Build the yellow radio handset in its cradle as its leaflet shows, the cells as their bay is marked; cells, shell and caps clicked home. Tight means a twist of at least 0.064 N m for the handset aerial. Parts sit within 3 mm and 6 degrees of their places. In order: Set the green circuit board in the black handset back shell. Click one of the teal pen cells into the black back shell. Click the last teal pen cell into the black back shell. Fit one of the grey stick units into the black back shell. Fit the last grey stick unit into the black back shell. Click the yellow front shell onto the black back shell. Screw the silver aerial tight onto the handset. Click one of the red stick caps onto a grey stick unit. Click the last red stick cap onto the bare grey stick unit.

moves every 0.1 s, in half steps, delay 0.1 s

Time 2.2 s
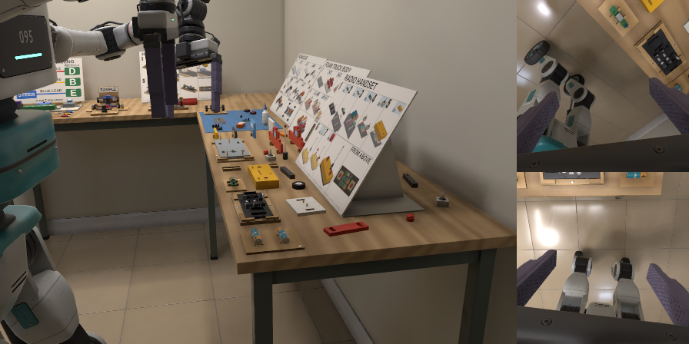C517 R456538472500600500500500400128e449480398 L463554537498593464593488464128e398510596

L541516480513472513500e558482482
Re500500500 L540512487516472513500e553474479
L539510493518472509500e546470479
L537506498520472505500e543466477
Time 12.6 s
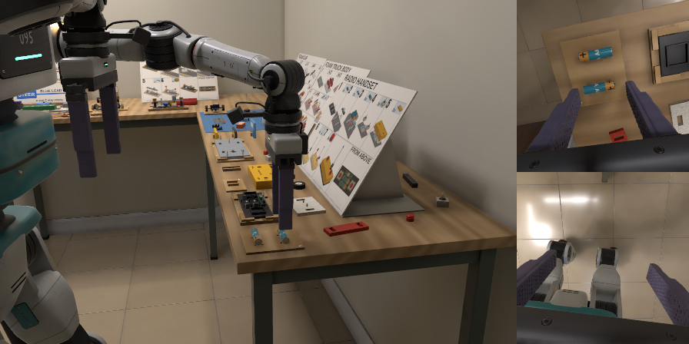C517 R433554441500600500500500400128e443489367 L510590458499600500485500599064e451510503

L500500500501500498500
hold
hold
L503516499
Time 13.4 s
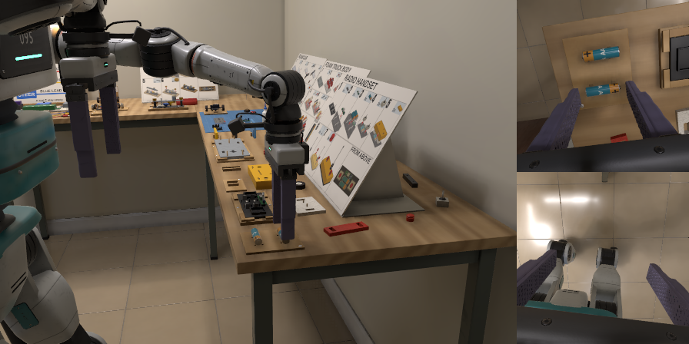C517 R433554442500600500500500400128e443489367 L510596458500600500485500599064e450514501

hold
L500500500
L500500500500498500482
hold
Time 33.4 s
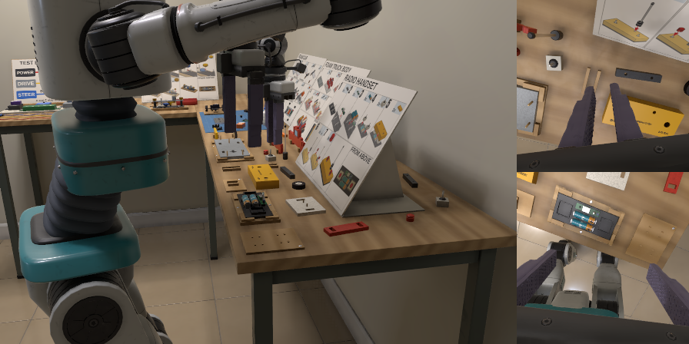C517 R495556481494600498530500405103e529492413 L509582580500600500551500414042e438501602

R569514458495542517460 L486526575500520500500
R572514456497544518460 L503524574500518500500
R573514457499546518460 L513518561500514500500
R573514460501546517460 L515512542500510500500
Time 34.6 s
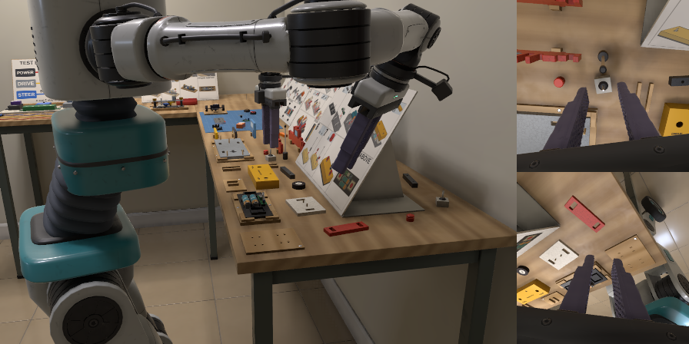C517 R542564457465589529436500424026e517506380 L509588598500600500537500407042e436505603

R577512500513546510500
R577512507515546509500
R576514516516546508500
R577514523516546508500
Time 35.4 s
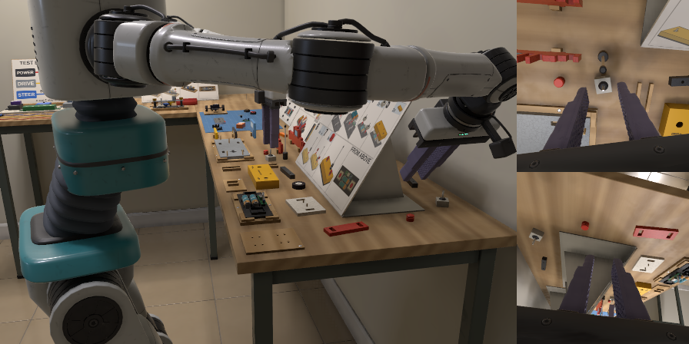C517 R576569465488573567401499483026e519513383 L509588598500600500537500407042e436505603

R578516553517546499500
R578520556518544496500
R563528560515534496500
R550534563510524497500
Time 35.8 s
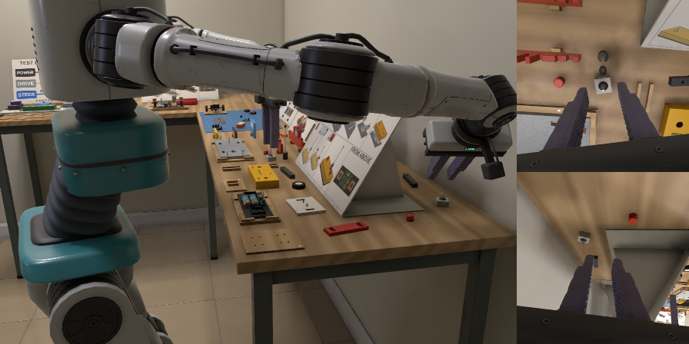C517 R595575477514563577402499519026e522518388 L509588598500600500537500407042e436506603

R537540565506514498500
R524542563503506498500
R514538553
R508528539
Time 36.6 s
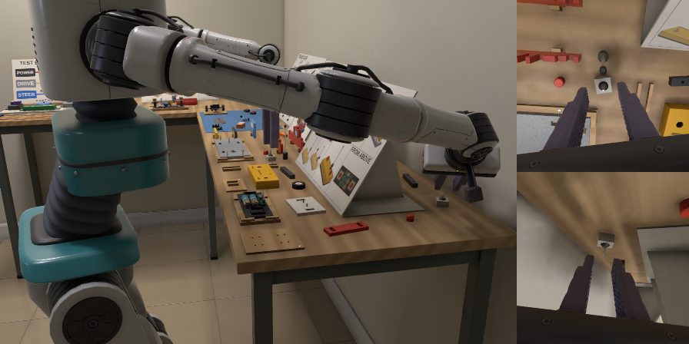C517 R601585493520560577403499526026e526525403 L509588598500600500537500407042e436506603

R503510513
R506520526
R505524532
R508524529
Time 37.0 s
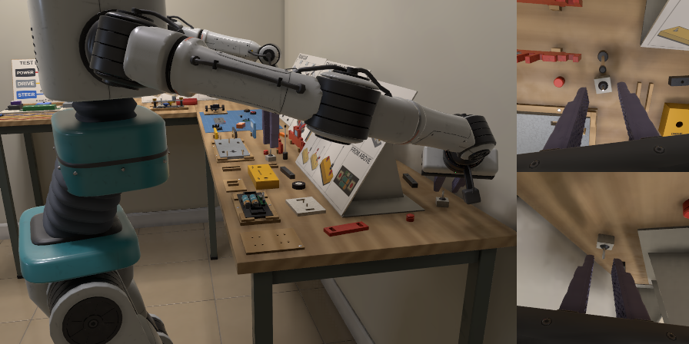C517 R602588497520560577403499525026e527527408 L509588598500600500537500407042e436506603

R507520525
R505514519
R503508510
hold
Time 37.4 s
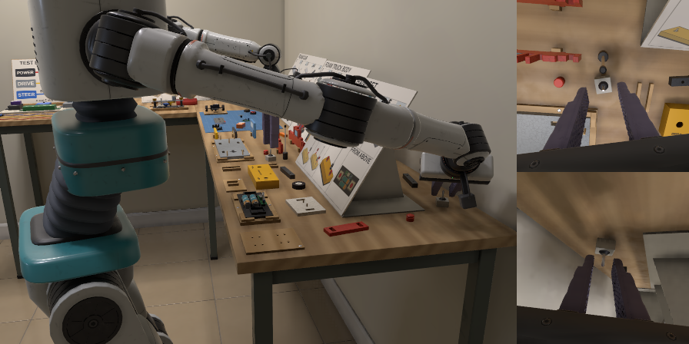C517 R603592501520560577403500525026e527530414 L509588598500600500537500407042e436506603

hold
R500500500500500500474
hold
hold
hold
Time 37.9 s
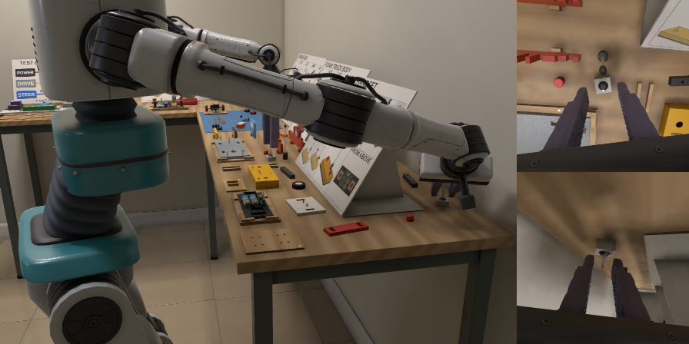C517 R603592502520560577403500525022e527530414 L509588598500600500537500407042e436506603

hold
hold
hold
hold
R500486497
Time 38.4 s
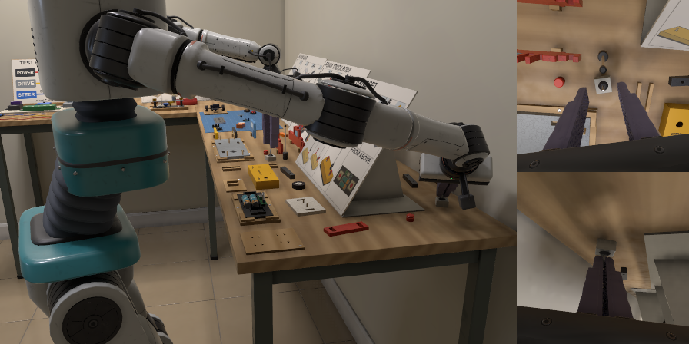C517 R603592502520560577403499525003e527530414 L509588598500600500537500407042e436506603

R500472490
R496464475499500498500
R489462460
R484454444
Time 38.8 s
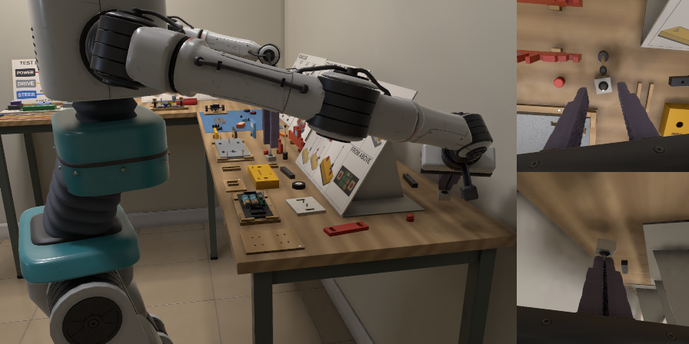C517 R602584495521560577403501526003e527525406 L509588598500600500537500407042e436506603

R479446432
R467446426501496502500
R453452428501494502500e468466418
R431468439501492502500
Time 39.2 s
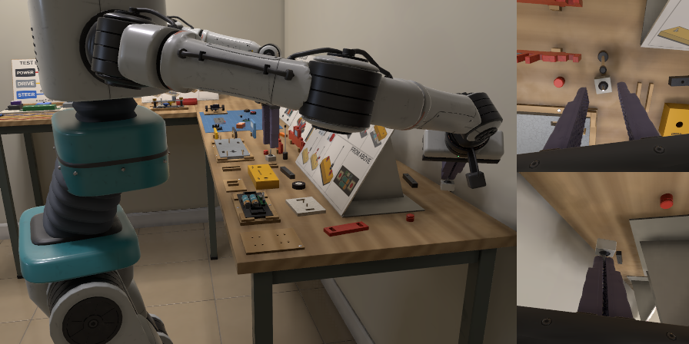C517 R595574481520560577403501525003e521517387 L509588598500600500537500407042e436505603

R414484453501488502500
R402498463500484500500
R397504470500484500500
R395506477500484503500
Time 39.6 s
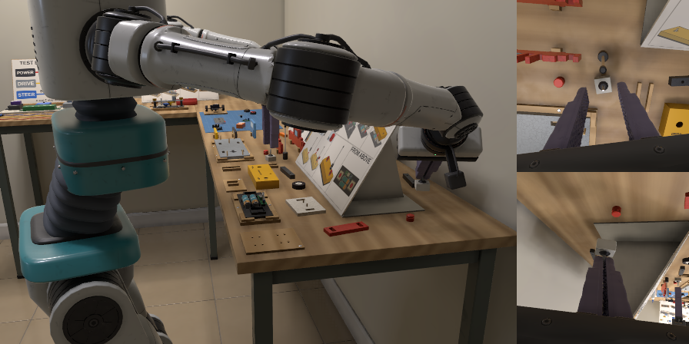C517 R572572471512560579401501515003e510514371 L509588598500600500537500407042e436505603

R394508482500484503500
R393508491500484500500
R390508500500484500500
R392508512501484502500
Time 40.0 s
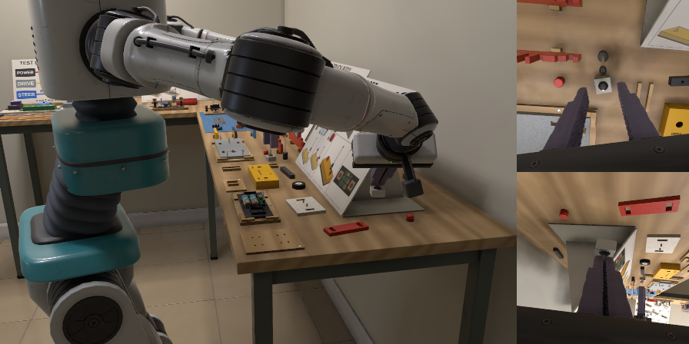C517 R548574470503560580400501503003e500512362 L509588598500600500537500407042e436505603

R394510521500484503500
R398508530500486500500
R401508536500488500500
R400508541501488502500
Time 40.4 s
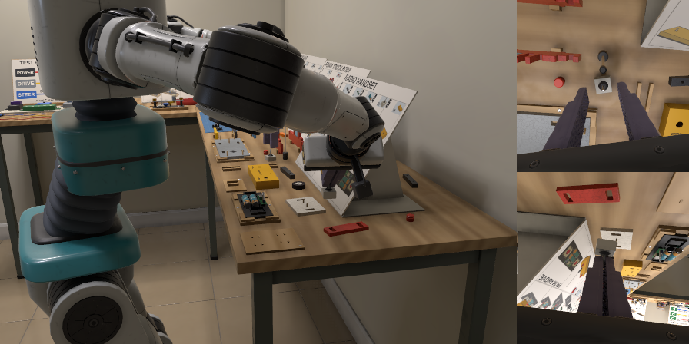C517 R528575476496560580400501495003e496512359 L509588598500600500537500407042e436505603

R401508543501488502500
R404508543500488500500
R407508541498488501500e526504517
R422516534498490501500e529506520
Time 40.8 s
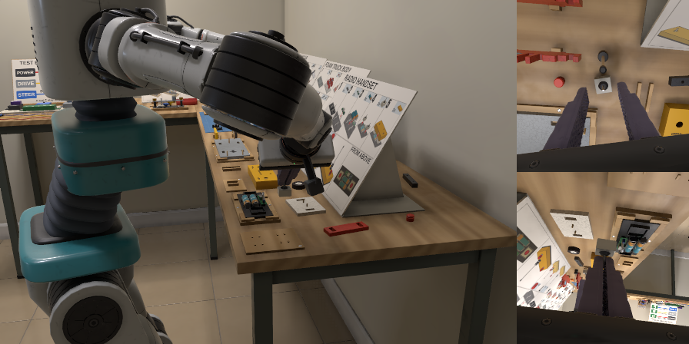C517 R505578486488561579401500485003e500513362 L509588598500600500537500407042e436505603

R443526525500492500500
R464536516
R482536507
R494524502
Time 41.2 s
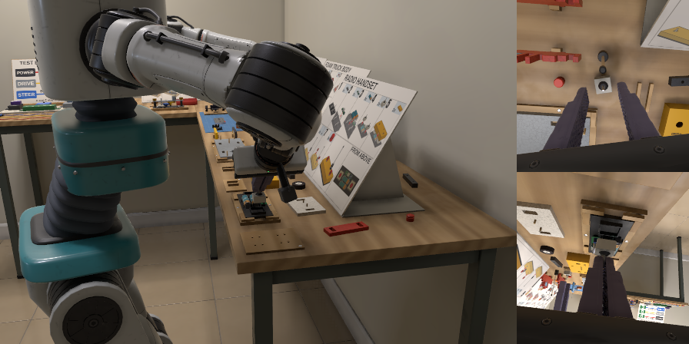C517 R498584489486560579402500482003e504517366 L509588598500600500537500407042e436505603

hold
hold
hold
R502502499500498500500
R502506499
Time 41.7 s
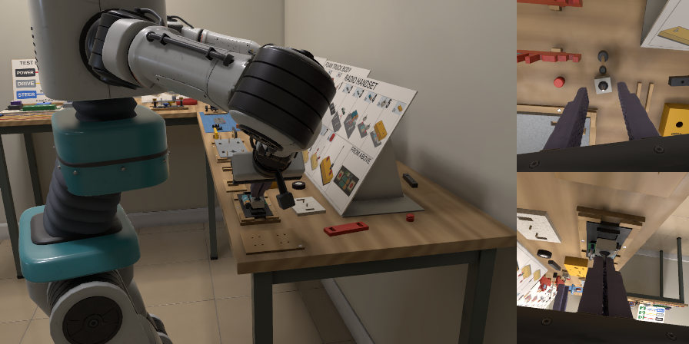C517 R498585489486560578402500482003e504517366 L509588598500600500537500407042e436505603

R500510500
R500512500
R500510500
R500510500
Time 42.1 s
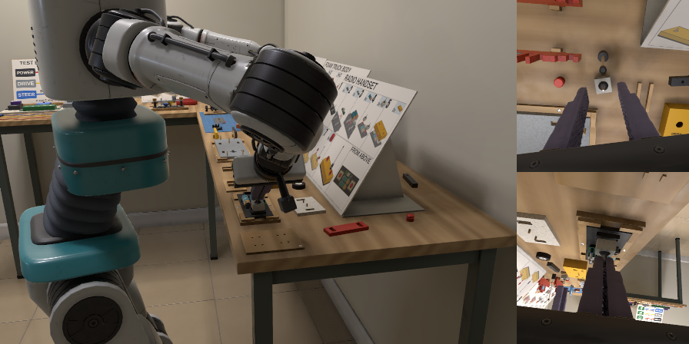C517 R498588489485560578402500481003e505518367 L509588598500600500537500407042e436505603

R500508500
hold
hold
R502500499500500500524
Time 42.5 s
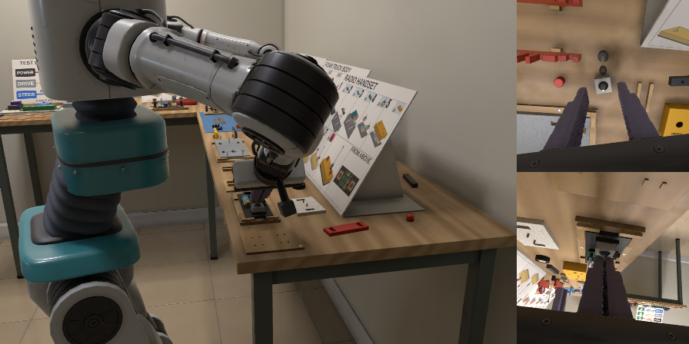C517 R498589489485560578402500482003e505518367 L509588598500600500537500407042e436505603

hold
R500500500
hold
hold
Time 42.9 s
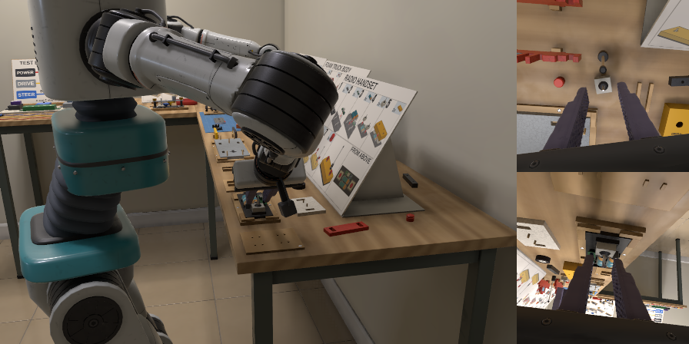C517 R498589489485560578402500482027e505518367 L509588598500600500537500407042e436505603

hold
R505490483498500501504 L500514500
R512478467497502500500 L499528498
R533478464492514499500 L499534498
R554486462482526499500 L500532500
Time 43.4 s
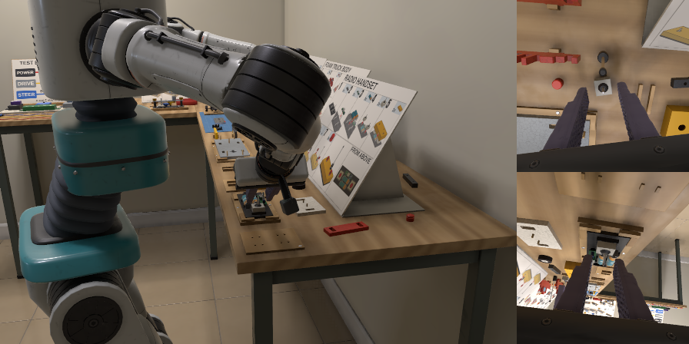C517 R500586484487562578401500484031e500515362 L509592598500600500537500407042e437508603

R576488455473538498500 L500528500
R593488447467548501500 L500522500499500498480
R603486443465554505500 L500512500
R605486442463560509500
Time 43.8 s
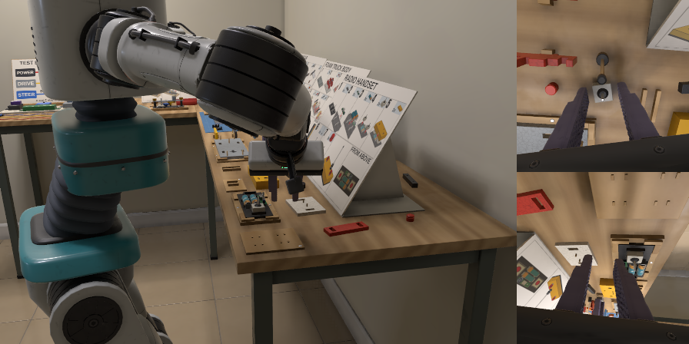C517 R518583474509577563401499515031e498511360 L509597598500600500537500407042e437510603

R599488447464566513500
R589488455468572515500e558494551
R576492467472576517500
R564496477477578519500
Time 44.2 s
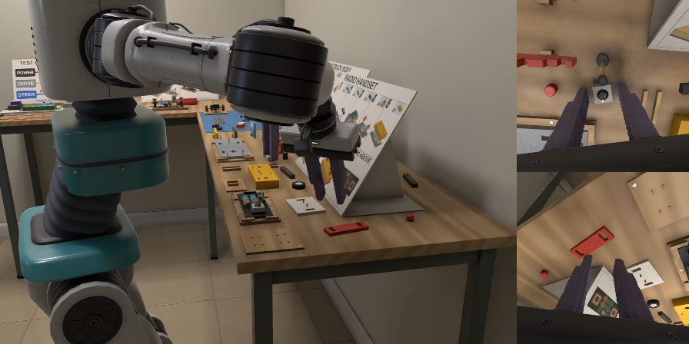C517 R540580462525592529426499568031e508510369 L509598598500600500537500407025e437510603

R553498486483578521500
R546498494488578520500
R540500496491578520500e544494565
R539498497495578522500
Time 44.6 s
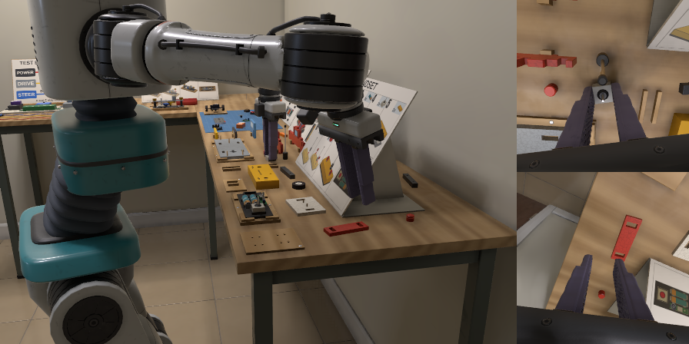C517 R550579460521598507470499596031e520510384 L509598598500600500537500407025e437510603

R540498499499578521500
R540498502502578522500
R539498505505576522500
R539498505508576519500
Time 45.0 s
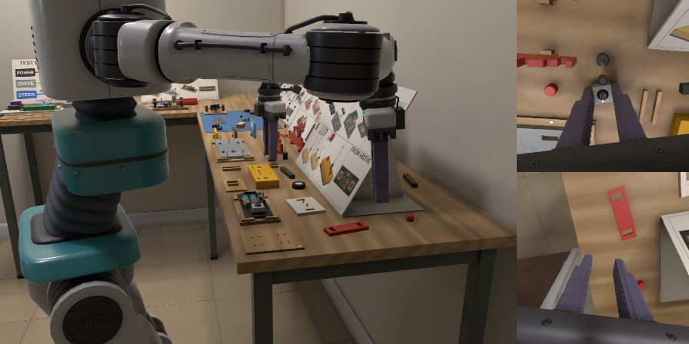C517 R559579460504600499530500595031e525510393 L509598598500600500537500407025e437510603

R542498508511578517500
R544500514514578514500
R549508533514574512500
R553518550515570509500e513508538
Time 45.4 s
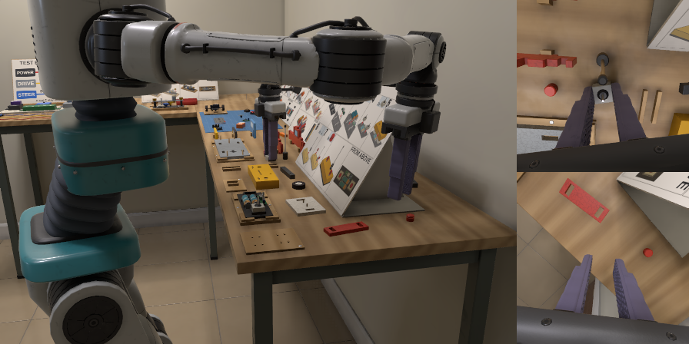C517 R568579462493599509579500562031e527513399 L509598598500600500537500407025e437510603

R549528561511560504500 Le504494499
R543534560508546501500
R528540544504528499500
R513540526502514499500
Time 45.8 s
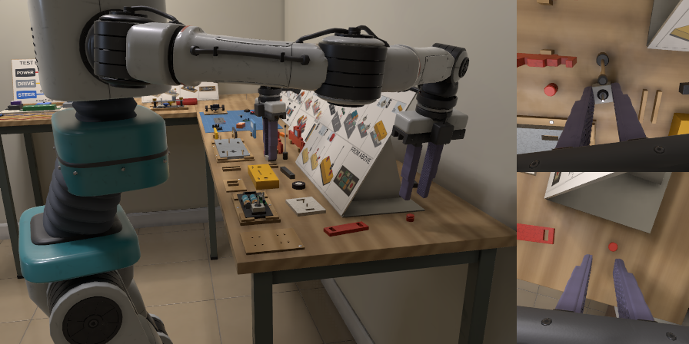C517 R578585475494598520597501525031e529516409 L509598598500600500537500407025e437509603

R503524510
hold
R500500500
hold
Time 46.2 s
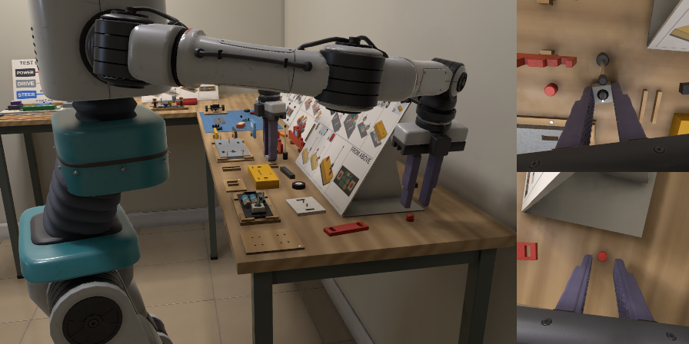C517 R579590477495598520598501521031e529517410 L509598598500600500537500407025e437509603

L500496500
L500480500
L500460500500498503500
L499454496500496503500
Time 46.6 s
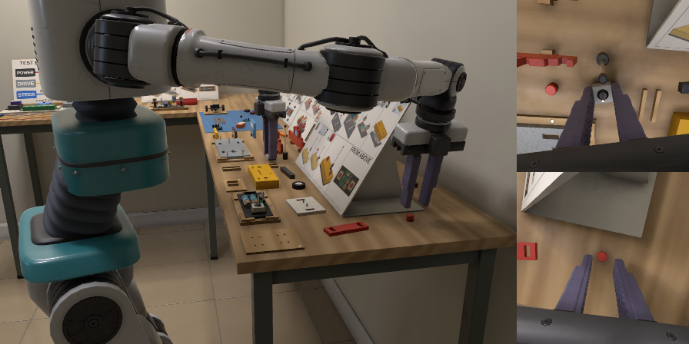C517 R579590477495598520598500521031e529517410 L509595598500600500537500407025e437507603

L499460486500494500500
L494478464500486500500
L491490443500476500500
L486496422500466500500
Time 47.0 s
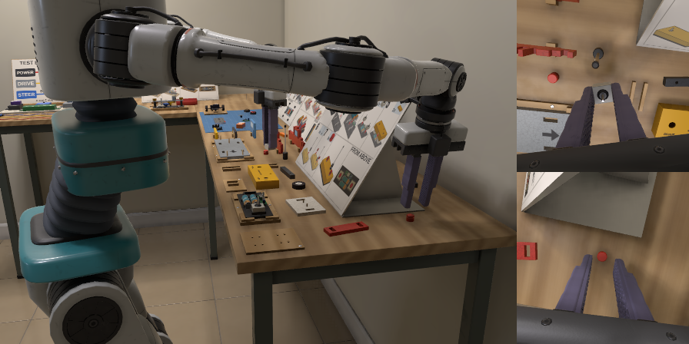C517 R579590477495598520598500522031e529517410 L508588593500600500545500411025e436504603

L484498406498458501500
L483498396498454501500
L482498394498452501500
L482498394498452501500e532490482
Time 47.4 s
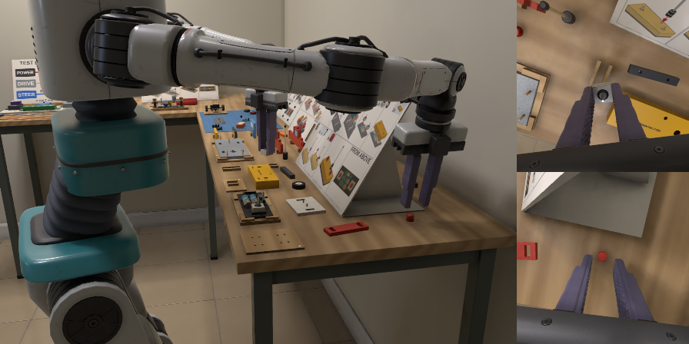C517 R579590477495598520598500522031e529517410 L504587569500600500574501433025e439503601

L482498394498452501500e537490479
L482498394500452500500e539490475
L481498392499452498500
L482496394497452500500
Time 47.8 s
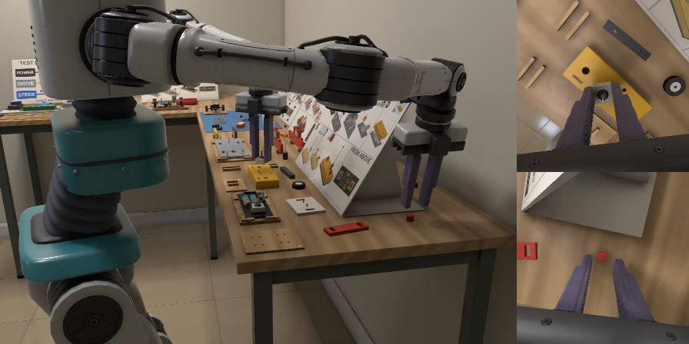C517 R579590477495598520598500522031e529518410 L501587548500600501591501459025e448501596

L484494393498452501500
L482498394498452501500
L483500398500454500500
L487502413499460498500
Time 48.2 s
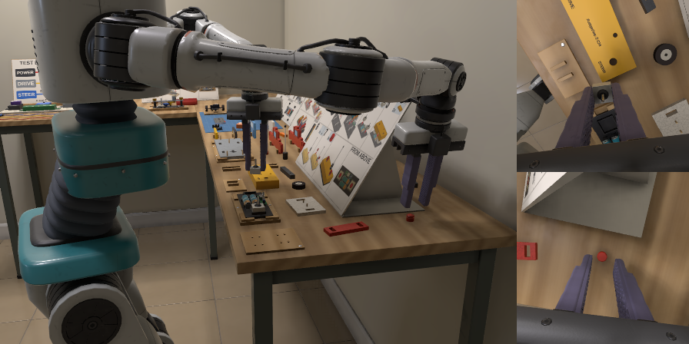C517 R579590477495598520598500522031e529517410 L497586525499600500600501495025e460500585

L488506430497468500500
L491518456497480500500
L497528477500490500500
L498522491
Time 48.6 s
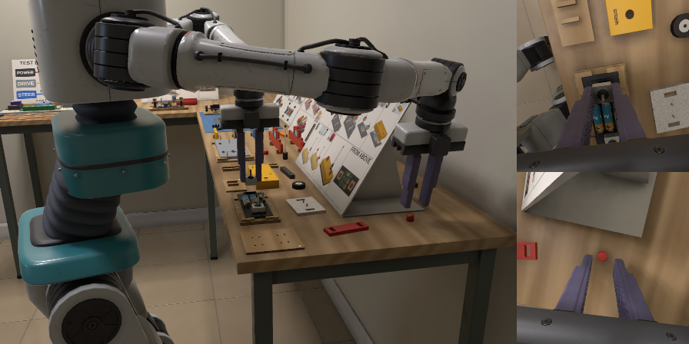C517 R579590477495598520598500522031e529517410 L494589512500600500599500515025e466503578

hold
hold
hold
hold
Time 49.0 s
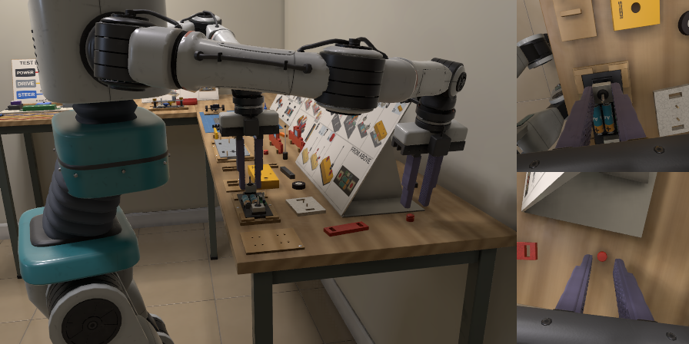C517 R579590477495598520598500522031e529517410 L494590511500600500599500516025e466503578

L501504502500498500500
L501508502500496500500
L501512502
L501512502
